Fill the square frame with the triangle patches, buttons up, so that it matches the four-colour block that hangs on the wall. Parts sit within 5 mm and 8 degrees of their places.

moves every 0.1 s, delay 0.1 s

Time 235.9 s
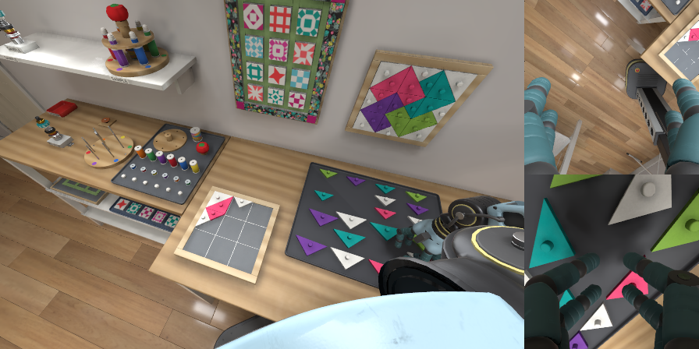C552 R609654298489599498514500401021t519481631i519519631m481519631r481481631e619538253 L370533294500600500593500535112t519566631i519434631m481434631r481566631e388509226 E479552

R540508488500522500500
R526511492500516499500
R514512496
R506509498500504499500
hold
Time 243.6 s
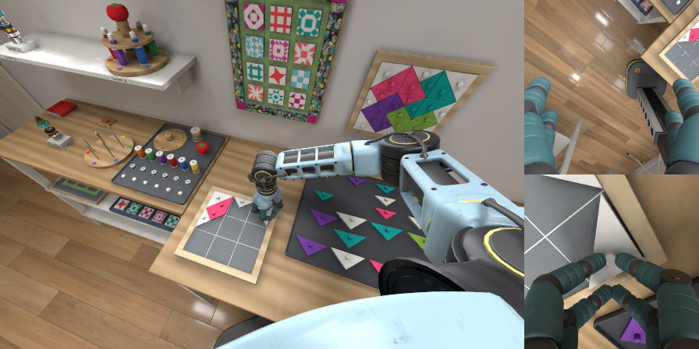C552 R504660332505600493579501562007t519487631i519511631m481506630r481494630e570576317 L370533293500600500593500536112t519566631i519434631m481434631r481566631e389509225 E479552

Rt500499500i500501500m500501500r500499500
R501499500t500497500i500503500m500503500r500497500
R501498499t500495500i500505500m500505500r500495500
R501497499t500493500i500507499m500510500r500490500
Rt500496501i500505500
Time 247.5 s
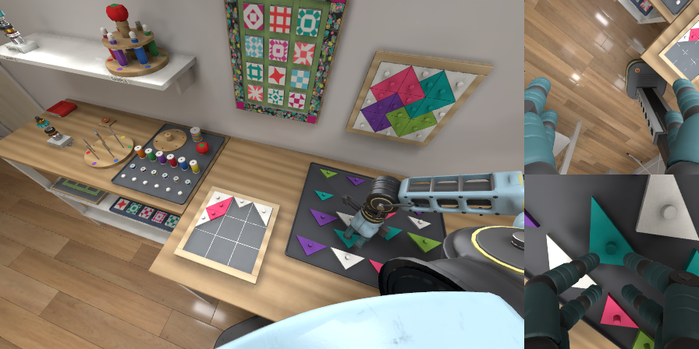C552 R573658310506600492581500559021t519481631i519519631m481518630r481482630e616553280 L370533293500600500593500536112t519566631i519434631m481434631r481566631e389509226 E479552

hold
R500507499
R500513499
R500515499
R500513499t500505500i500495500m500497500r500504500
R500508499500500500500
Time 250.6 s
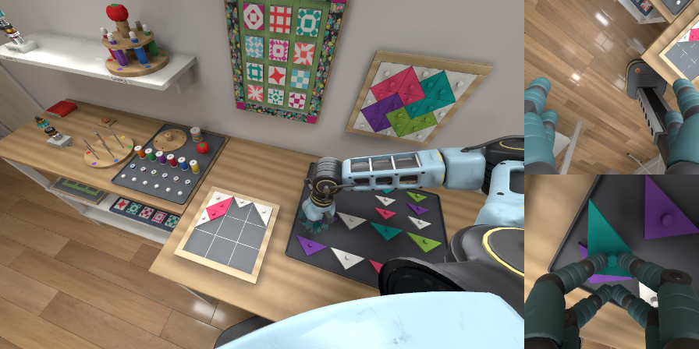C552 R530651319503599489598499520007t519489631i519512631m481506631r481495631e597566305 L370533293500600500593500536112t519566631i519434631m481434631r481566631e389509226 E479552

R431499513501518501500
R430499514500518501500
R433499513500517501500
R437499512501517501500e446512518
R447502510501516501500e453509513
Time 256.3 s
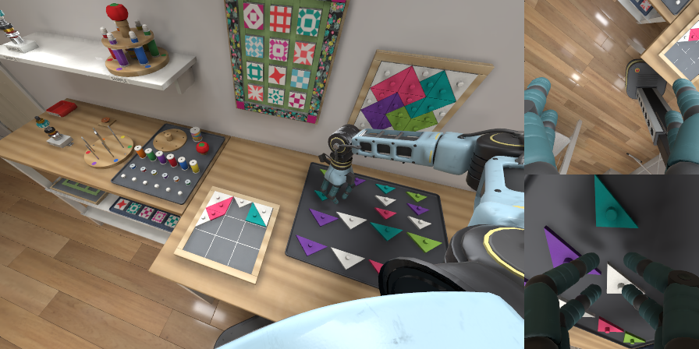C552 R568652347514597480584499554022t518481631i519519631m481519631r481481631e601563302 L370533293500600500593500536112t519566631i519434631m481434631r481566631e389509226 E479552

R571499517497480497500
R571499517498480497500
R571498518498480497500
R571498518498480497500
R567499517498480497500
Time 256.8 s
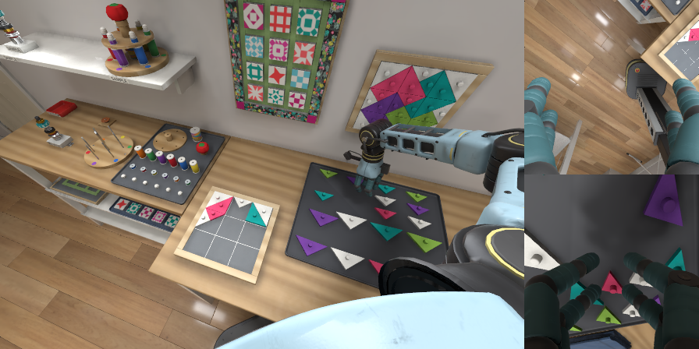C552 R597652354522596481566500575022t518481631i519519631m481519631r481481631e603562300 L370533293500600500593500536112t519566631i519434631m481434631r481566631e389509226 E479552

R562500516498480497500
R552503514498481497500
R541508511499483497500
R527511507500488497500
R514511503500493498500
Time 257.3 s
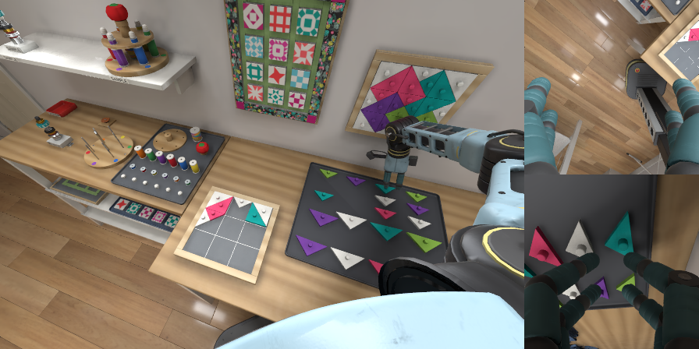C552 R619654360529594484545501589022t518481631i519519631m481519631r481481631e601565302 L370533293500600500593500536112t519566631i519434631m481434631r481566631e388509226 E479552

R505509501
hold
hold
hold
hold
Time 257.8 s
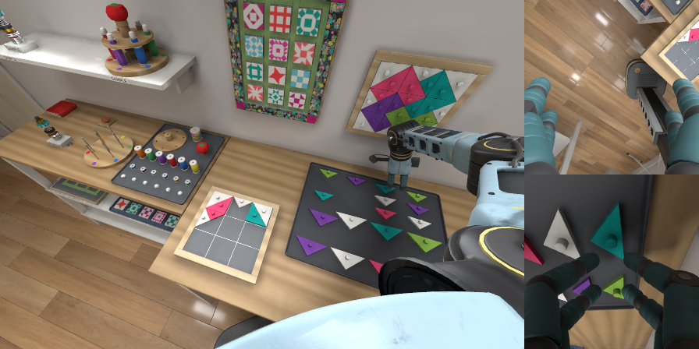C552 R622657361531594485541500591022t518481631i519519631m481519631r481481631e599566302 L370533293500600500593500536112t519566631i519434631m481434631r481566631e388509226 E479552

hold
hold
R498499498
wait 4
R500506499
R500513499
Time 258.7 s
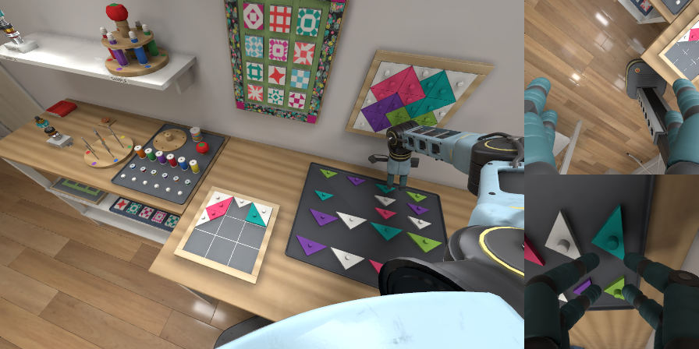C552 R621657360531594485541500591022t518481631i519519631m481519631r481481631e599566302 L370533293500600500593500536112t519566631i519434631m481434631r481566631e388509226 E479552

R500515499
R500513499t500505500i500494500m500495500r500505500
R500508499
Rt500506500i500494500m500495500r500505500
Rt500506500i500494500m500495500r500505500
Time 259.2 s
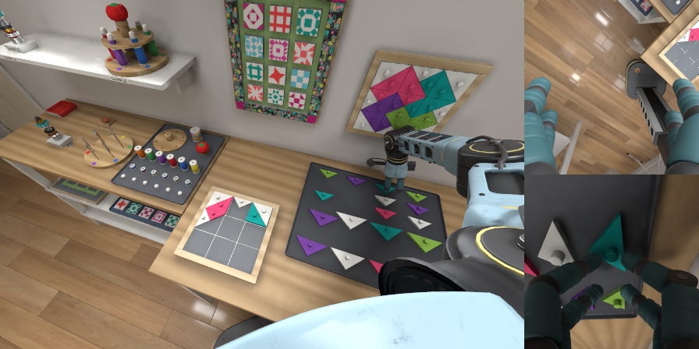C552 R621662360531594485541500591013t518485631i519515631m481515631r481485631e597569304 L370533293500600500593500536112t519566631i519434631m481434631r481566631e389509225 E479552

R500500499t500506500i500494500m500495500r500505500
Rt500500499i500499500m500495500r500505500
Ri500499499m500495500r500505500
Rm500495500r500505500
Ri500497499m500497500
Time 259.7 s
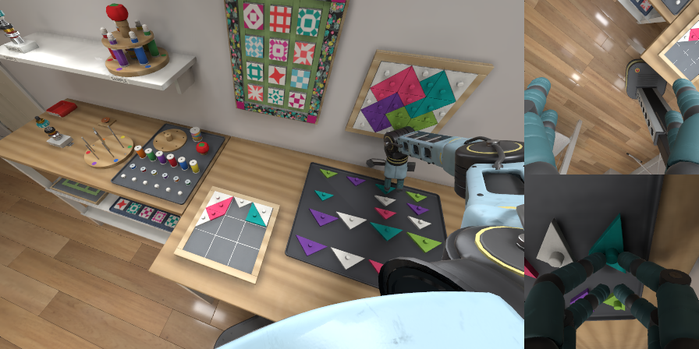C552 R622662361531594485541500591010t518487631i519513632m481508631r481492631e596570304 L370533293500600500593500536112t519566631i519434631m481434631r481566631e389509226 E479552

Rt500504499i500492498m500496498r500504498
Rt500508497i500488495m500492495r500509495
Rt500510497i500485494m500489494r500512494
hold
R499495499r500510495
R499489499
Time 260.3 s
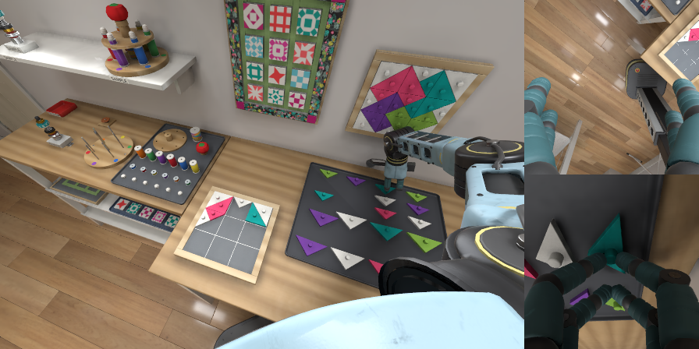C552 R622662361531594485541500591007t518488631i519511631m481506630r481494630e596569304 L370533293500600500593500536112t519566631i519434631m481434631r481566631e388509226 E479552

R495481498500502500500
R489473495500506500500
R477471493500511500500
R463472490500516500500
R450479488500519500500
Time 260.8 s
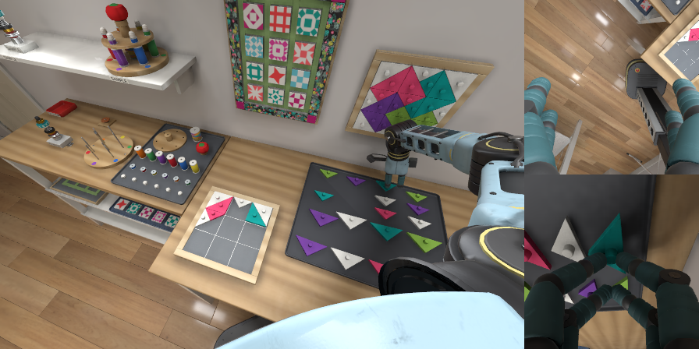C552 R617654360530594484548500588007t518488631i519511632m481506630r481494630e601564301 L370533293500600500593500536112t519566631i519434631m481434631r481566631e388509226 E479552

R440487486500521500500
R434493484500522500500e494497508
R431497484500522500500
R430498484499522501500
R430499484499522501500
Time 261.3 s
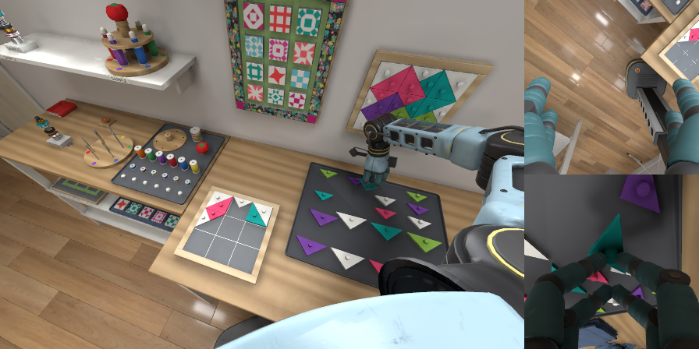C552 R593650354525594476571499571007t518488631i519511632m481506630r481494630e600562303 L370533293500600500593500536112t519566631i519434631m481434631r481566631e389509226 E479552

R429500483499522501500
R429500484500522501500
R429500484500522500500
R430500484500522500500
R430499484500522500500
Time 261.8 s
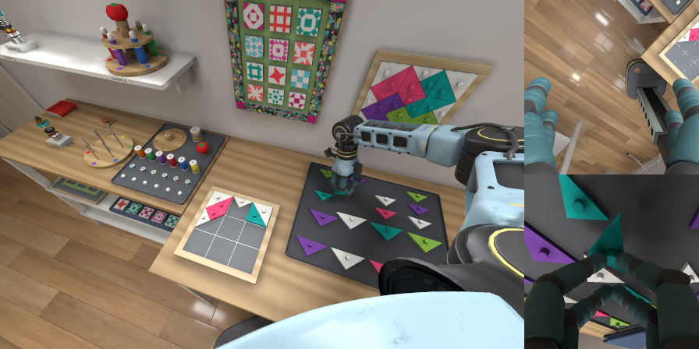C552 R562650348516594469590499544007t518488631i519511632m481506630r481494630e593565308 L370533293500600500593500536112t519566631i519434631m481434631r481566631e389509226 E479552

R430499484500522501500
R430499485500522501500
R430499485500522501500
R430499485500522501500e470507514
R430500485500522501500
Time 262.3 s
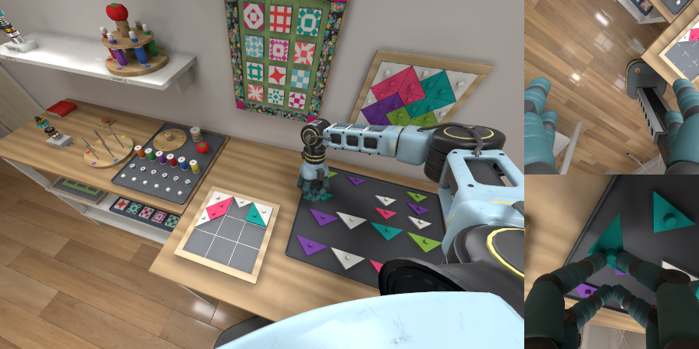C552 R533650342506594466599499515007t518488631i519511632m481506630r481494630e583569313 L370533293500600500593500535112t519566631i519434631m481434631r481566631e389509226 E479552

R430499486500522501500
R430499486500522501500
R430499486500522501500
R431499486500522501500
R433499487500522501500
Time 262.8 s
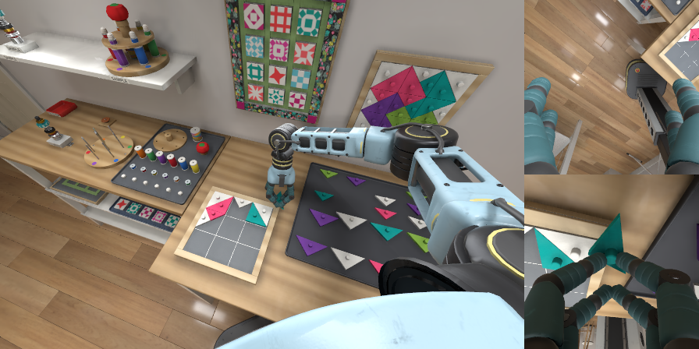C552 R505650337495594466599500485007t518488631i519511632m481506630r481494630e569573318 L370533293500600500593500536112t519566631i519434631m481434631r481566631e389509225 E479552

R438499488500522501500
R447502489500520500500
R460506492500518500500
R473512494500513501500
R487517497501508501500
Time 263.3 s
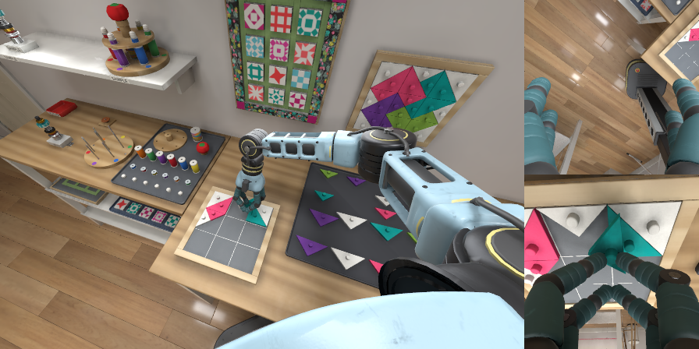C552 R484652334487594468591499459007t518488631i519511632m481506630r481494630e557576319 L370533293500600500593500536112t519566631i519434631m481434631r481566631e389509225 E479552

R495517498
R500512499
hold
hold
R501500499500500500500
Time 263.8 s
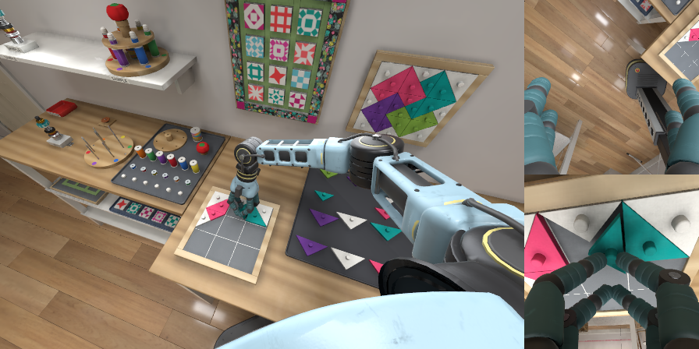C552 R482656333485594469590500456007t518488631i519511632m481506630r481494630e556578318 L370533293500600500593500536112t519566631i519434631m481434631r481566631e389509225 E479552

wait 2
R501500500500501501500
R502501501500501502500
R502504501
R502506500
R503506501
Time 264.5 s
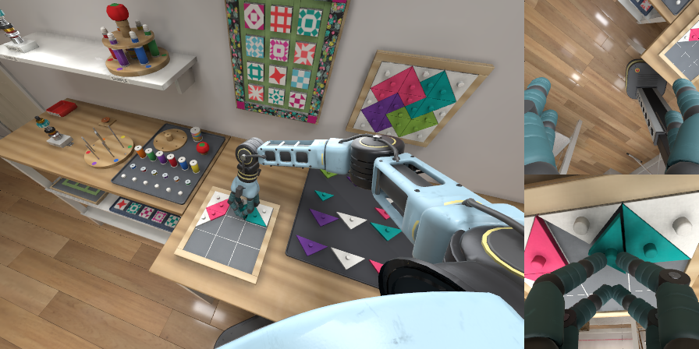C552 R483657334483594469590501456007t518488631i519511632m481506630r481494630e556579318 L370533293500600500593500536112t519566631i519434631m481434631r481566631e389509225 E479552

R503505503t500507497i500490496m500492496r500508496
R503503503t500502499i500496499m500497499r500503499
Rt500499500i500501500m500501500r500499500
R502499500t500497500i500503500m500503500r500497500
R501497499t500495500i500505500m500505500r500495500
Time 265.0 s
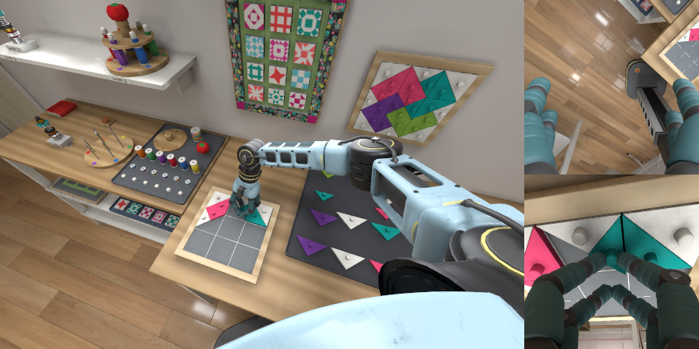C552 R483659335483594469590501456010t518487631i519513632m481507631r481493631e556580317 L370533293500600500593500536112t519566631i519434631m481434631r481566631e389509225 E479552

Rt500492500i500507499m500510500r500490500
R501498499t500496500i500505499r500490500
Ri500502499m500507500
hold
hold
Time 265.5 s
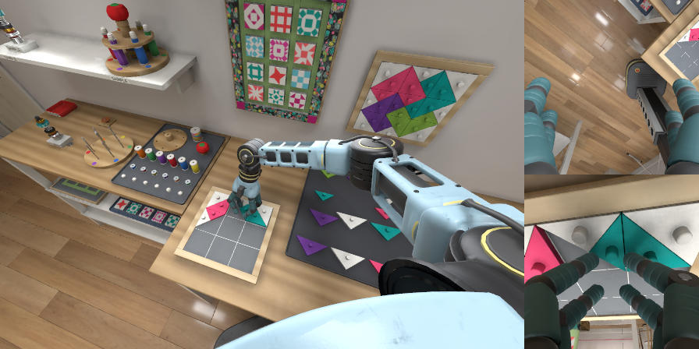C552 R483658335483594469590501456022t518481631i519519631m481517630r481483631e556579317 L370533293500600500593500536112t519566631i519434631m481434631r481566631e389509225 E479552

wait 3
R502500500
R503500500
hold
R502499499
hold
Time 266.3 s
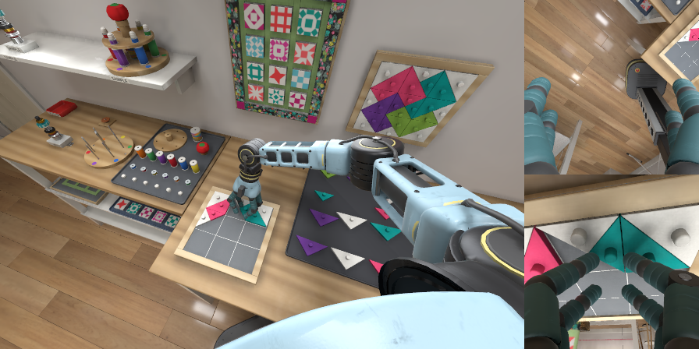C552 R484658335483594469590501456022t518481631i519519631m481518630r481482631e556579317 L370533293500600500593500536112t519566631i519434631m481434631r481566631e389509225 E479552

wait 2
R501493499
R502487499
R509482498501496500500
R518482497501492500500
R532487496502486499500
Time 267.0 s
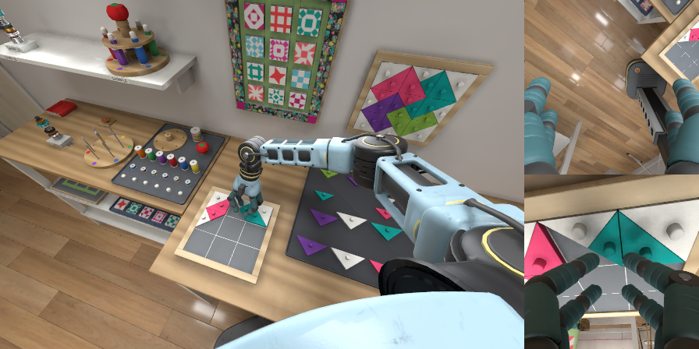C552 R486654335484594470591502458022t518481631i519519631m481518630r481482631e559577318 L370533293500600500593500536112t519566631i519434631m481434631r481566631e389509225 E479552

R545493494503482498500
R557497493504480498500
R565499492504479498500
R570500491505479499500
R572500491504479499500
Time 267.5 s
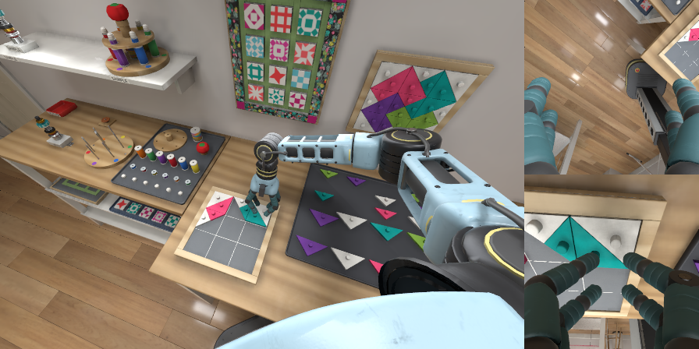C552 R505652332493596472598501481022t518481631i519519631m481518630r481482631e576573316 L370533293500600500593500536112t519566631i519434631m481434631r481566631e389509225 E479552

R573501491504479499500
R572501492504479499500
R572500492505479499500e545482475
R572500492505478500500e543481472
R572500492505479500500e541480469
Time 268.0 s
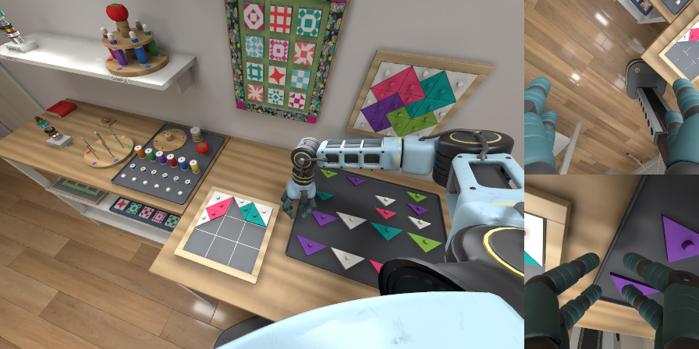C552 R533653330501597478600501510022t518481631i519519631m481518630r481482631e595566306 L370533293500600500593500536112t519566631i519434631m481434631r481566631e389509226 E479552

R572500492504479500500
R572500492504479500500
R571501492504479501500
R567501493504479501500
R561503494505479501500
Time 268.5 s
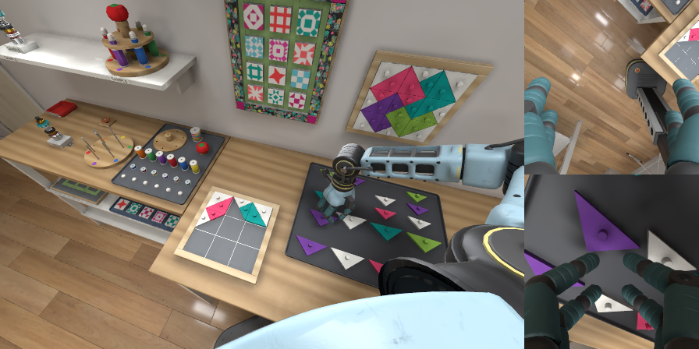C552 R562653327505599485592501538022t518481631i519519631m481518630r481482631e610558291 L370533293500600500593500536112t519566631i519434631m481434631r481566631e388509226 E479552

R549507495504481501500
R536511496503484501500
R521512498502490501500
R510511499
R504507499501498500500
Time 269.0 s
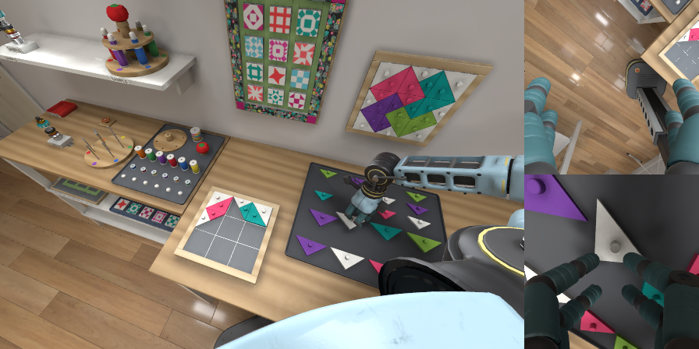C552 R579657326506599491581501558022t518481631i519519631m481518630r481482631e614555284 L370533293500600500593500536112t519566631i519434631m481434631r481566631e388509226 E479552

R501503499
hold
hold
hold
hold
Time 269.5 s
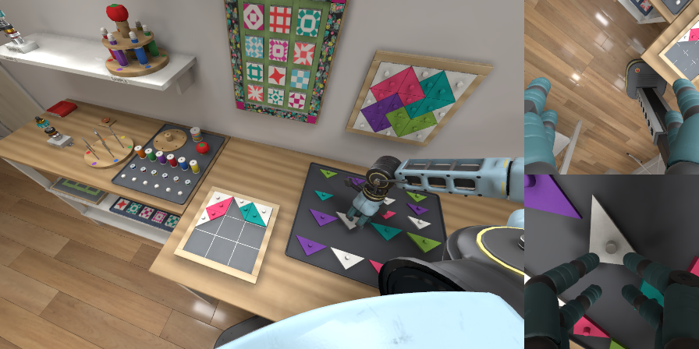C552 R579658326506599491581500559022t518481631i519519631m481518630r481482631e614555285 L370533293500600500593500536112t519566631i519434631m481434631r481566631e388509226 E479552

R499500500
hold
hold
R499499499
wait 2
R500507498
R500513498
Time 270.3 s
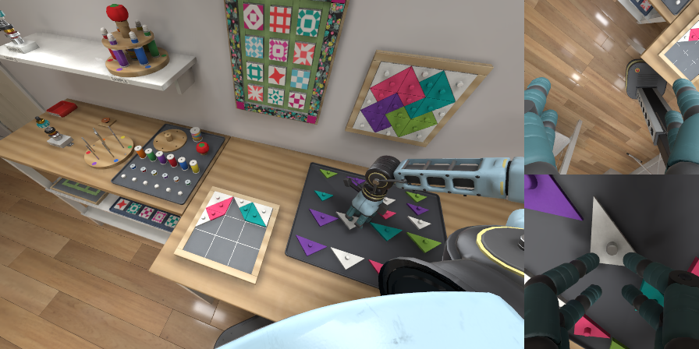C552 R578659326506599491581500559022t518481631i519519631m481518630r481482631e614556285 L370533293500600500593500536112t519566631i519434631m481434631r481566631e388509226 E479552

R500516498
R501513498t500505500i500495500m500496500r500504500
R500509499
Rt500505500
Rt500505500i500495500m500496500r500504500
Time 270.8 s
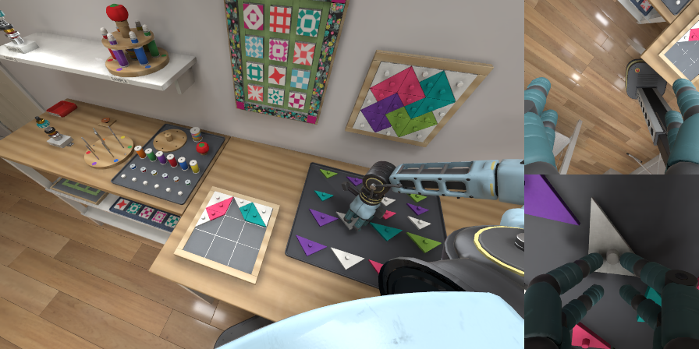C552 R578664326506599491581500559012t518486631i519514631m481515630r481485631e612558287 L370533293500600500593500536112t519566631i519434631m481434631r481566631e388509226 E479552

Rt500505500i500495500r500504500
Rt500503500i500498500m500497500
Rt500499500i500501500m500496501r500504501
Rr500504501
R501500499m500496500r500504500
Rm500495500r500506500
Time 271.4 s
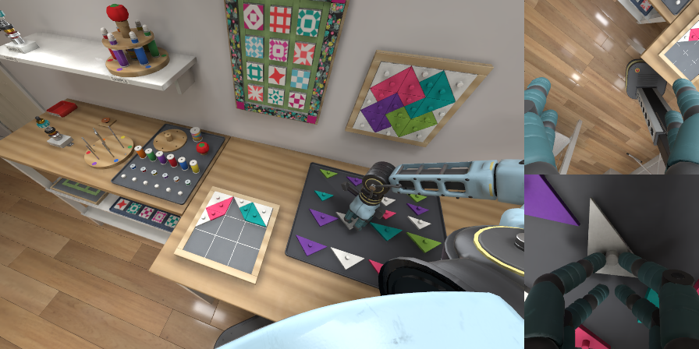C552 R578664326506599491581500559011t518487631i519514631m481510631r481491631e612558287 L370533293500600500593500536112t519566631i519434631m481434631r481566631e389509226 E479552

Rt500502499i500498499m500498499r500502499
Rt500505498i500493497m500495497r500506497
Rt500508497i500488495m500490495r500510495
R500496499t500509496i500486494m500488494r500512494
R500489499
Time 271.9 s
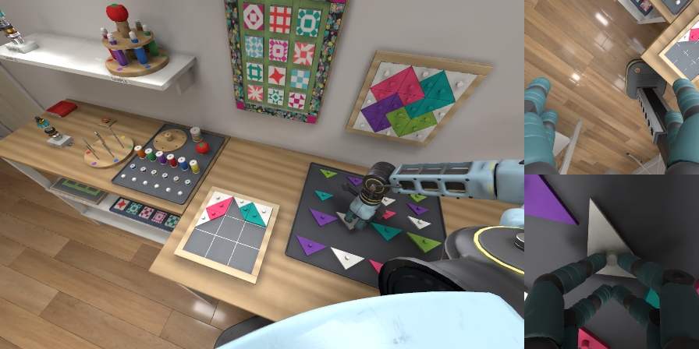C552 R579664326506599491581500559008t518489631i519513630m481506630r481494630e612558287 L370533293500600500593500536112t519566631i519434631m481434631r481566631e388509226 E479552

R495481498500501500500t500508497i500487495
R488474497500503500500
R474471495500506500500
R460472492500509500500
R447479489500511500500
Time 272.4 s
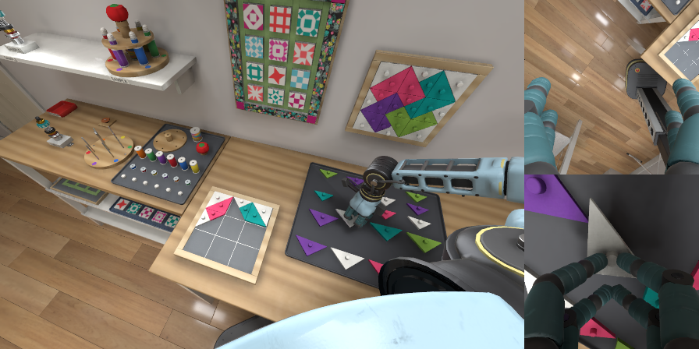C552 R572654325506599491584500554007t518489630i519512631m481506630r481495630e613555285 L370533293500600500593500536112t519566631i519434631m481434631r481566631e388509226 E479552

R437487488500511500500
R431494488500512500500
R427498487500512500500e471519539
R426499486500512501500
R426499486500511501500
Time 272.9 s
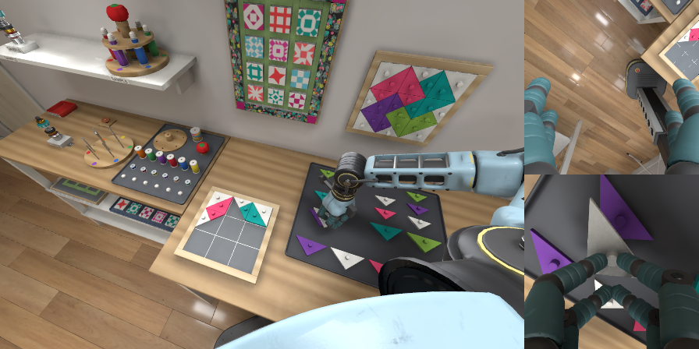C552 R548651321505599490591500541007t518489630i519512631m481506630r481495630e605562298 L370533293500600500593500536112t519566631i519434631m481434631r481566631e389509226 E479552

R427499486500511501500
R427500486500512500500
R427500486500512500500
R426499486500512501500
R426499486500512501500
